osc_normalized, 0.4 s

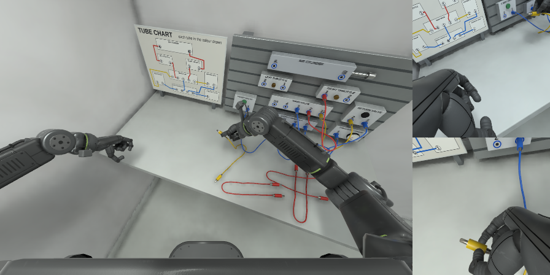R 531 -62 119, -5 82 -57, 69 -38 -62, 2, tips 14 28 90, 15 48 92, 6 38 53, -9 36 47, -18 35 43. L 436 291 121, -15 -34 -93, -92 40 0, 14, tips 14 -21 90, 14 -59 91, 5 -37 62, -8 -34 56, -18 -33 51. Base. Head 0 52. Camera 129 1 613, 62 0 -78, 0 -100 0

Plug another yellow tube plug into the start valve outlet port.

[0.299, -0.132, 0.010, 0.118, 0.157, -0.618, 1.00, 0.000, 0.000, 0.000, 0.000, 0.000, 0.000, 0.000, 0.000, 0.000, 0.000, 0.000, 0.000, 0.000, 0.000, 0.000, 0.000, 0.000, 0.000, 0.000, 0.000, 0.000, 0.64, 0.000, 0.000, 0.000, 0.000, 0.000, 0.000, 0.000, 0.000, 0.000, 0.000, 0.000, 0.000, 0.000, 0.000, 0.000, 0.000, 0.000, 0.000, 0.000, 0.000]
